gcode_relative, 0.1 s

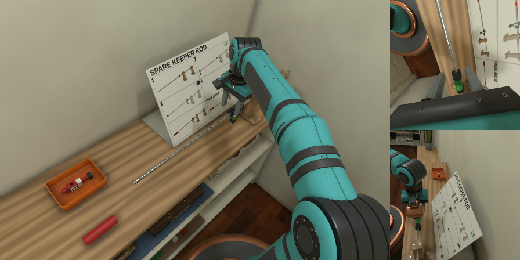R 451 -305 156, 0 0 -100, 100 0 0, 48. Base. Camera 101 322 799, 41 -52 -75, -71 -70 10

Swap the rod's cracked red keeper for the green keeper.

G91 G1 X0.1 Y23.9 Z-0.1
